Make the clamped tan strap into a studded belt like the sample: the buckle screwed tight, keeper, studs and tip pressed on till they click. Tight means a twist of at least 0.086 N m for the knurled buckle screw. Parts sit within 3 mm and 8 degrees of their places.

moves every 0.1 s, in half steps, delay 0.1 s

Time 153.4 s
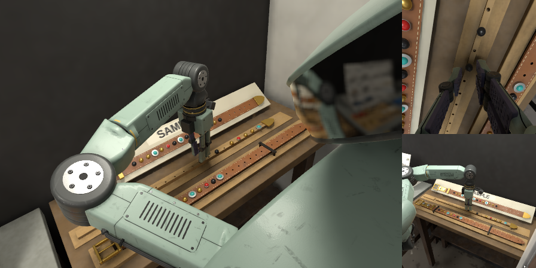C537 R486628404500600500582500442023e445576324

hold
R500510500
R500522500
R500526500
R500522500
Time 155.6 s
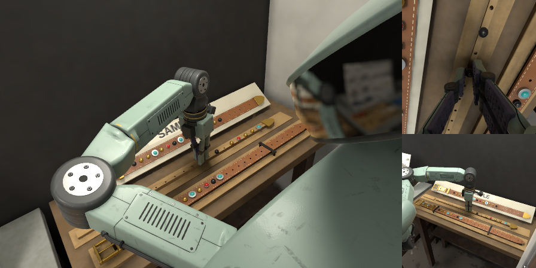C537 R486631404500600500582500442011e445577324

R547464453
R564480439
R571498434
R563510441
R544520461
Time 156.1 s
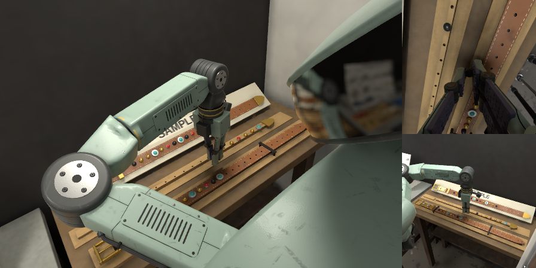C537 R496624394499600501582501442011e446572319

R525522479
R509516492
hold
hold
hold
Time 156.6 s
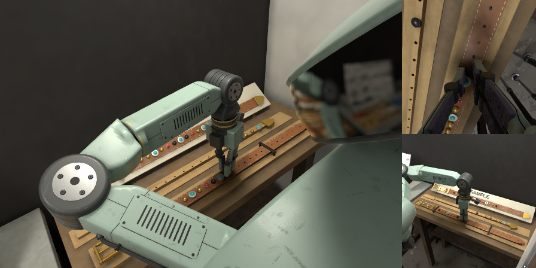C537 R504628387500600500582500442011e445572318

R500504500
R500510500
R500512500
R500510500
R500510500
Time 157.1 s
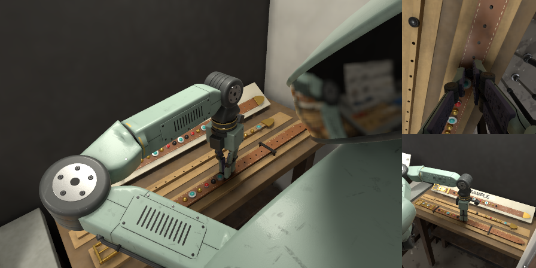C537 R504630387500600500582500442011e445572319

R500512500
R500510500
hold
R500502500
R500498500
R500496500
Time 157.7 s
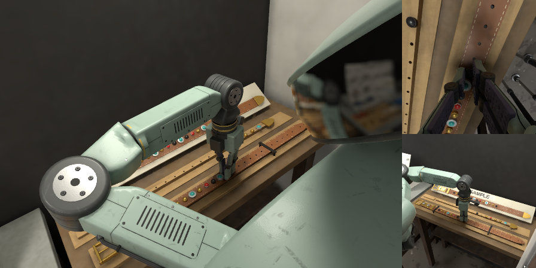C537 R505631387500600500582500442011e445573319

hold
hold
R500498500500500500515
R500500500500500500508
hold
hold
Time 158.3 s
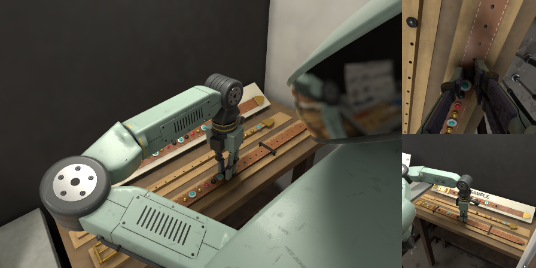C537 R505631387500600500582500442019e445573319

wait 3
R500490500
R500478503500500500504
R504470514500502500500
R510470529500506500500
R519476555500510500500
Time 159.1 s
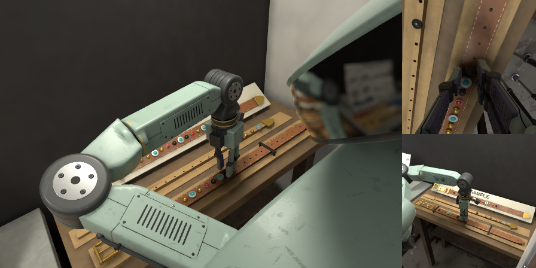C537 R505627388500600500581500442023e446572319

R525486579500514500500
R531494594500514500500
R532500598500514500500
R532502598502514501500
R531504597502514501500
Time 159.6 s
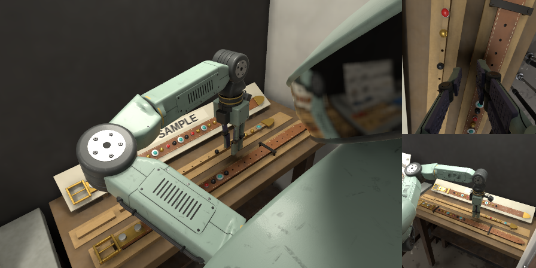C537 R510624405500600499575499434023e454571338

R527510586503514500500
R523518575503514500500
R514524548503512500500
R506522524503510500500
R502514507
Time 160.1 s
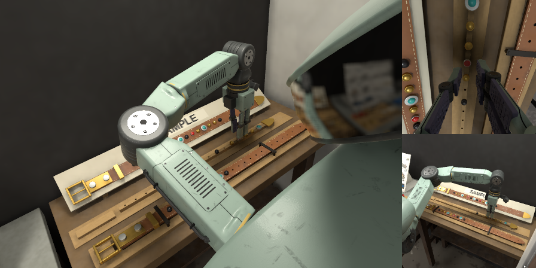C537 R517627427500600499566499425023e464574355

hold
hold
hold
R498510499
R500520500
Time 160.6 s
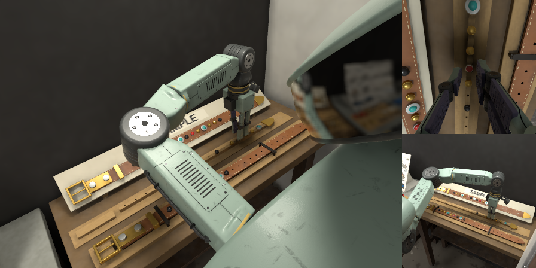C537 R518629428500600500564500423023e464575356

R500526500
R500522500
R500514500
hold
hold
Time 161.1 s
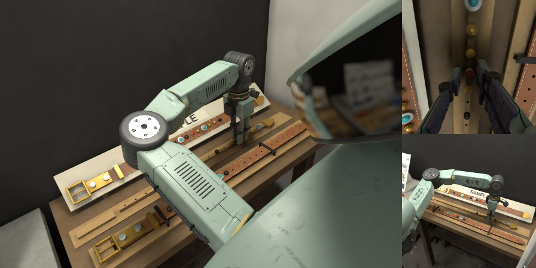C537 R518634428500600500564500423023e463578356

R500500500500500500477
hold
hold
hold
hold
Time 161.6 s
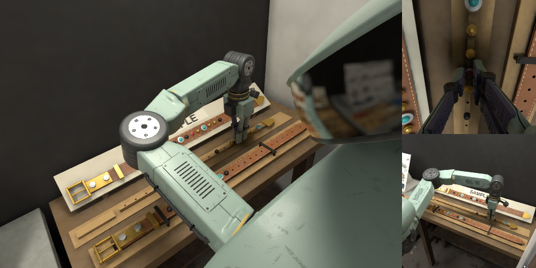C537 R518634428500600500564500423012e463578356

hold
hold
hold
hold
hold
R500486500
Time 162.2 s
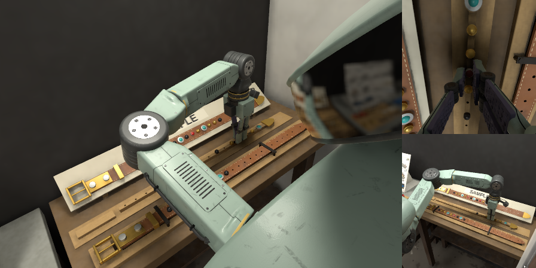C537 R518634428500600500564500423011e463578356

R500472497
R496458483500498500500
R491452464500496500500
R484462432499494502500
R479478407499492502500
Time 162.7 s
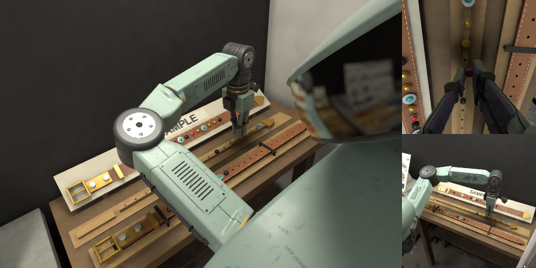C537 R517625423500600501565501424011e462574353

R474492391498492499500
R475500390498492499500e449502415
R477508397497490500500e457506421
R480516409497490500500e466506429
R486522439496492499500
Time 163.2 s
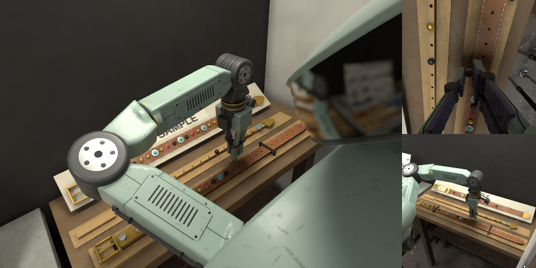C537 R511624399499600501571501429011e450571332

R493526468
R499518489498498499500
hold
hold
hold
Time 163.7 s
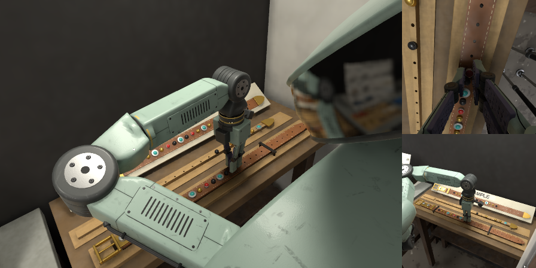C537 R509628390500600500573500432011e447573325

R499506502
R499510502
R502512501
R502510501
R500510500
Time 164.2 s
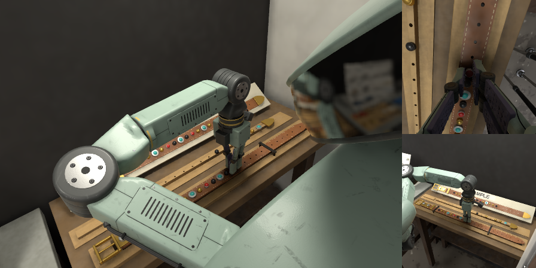C537 R509630390500600500573500432011e447574325

R500510500
R500508500
R500506500
R500502500
R500498500
hold
